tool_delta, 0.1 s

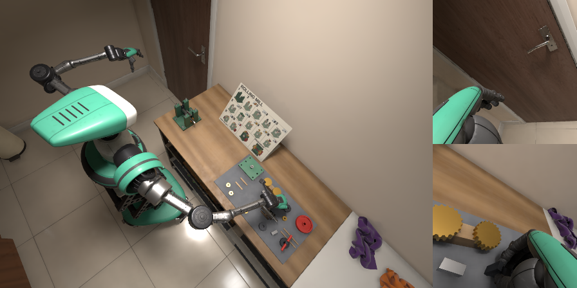R 414 1141 234, 2 100 -7, 97 0 25, 11, tips 15 35 124, 21 60 126, 4 61 125, -11 69 125, -29 73 111. L -427 929 1038, 7 98 20, -34 21 -92, 96, tips 15 12 123, 21 -106 124, 4 -106 125, -13 -107 122, -28 -104 102. Base. Camera 1187, 7 88 46, 100 -7 0

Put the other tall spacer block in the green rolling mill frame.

R497501464500500499489t502513496i500493498m500496498r500509500l502513498 L500500500 B500500500
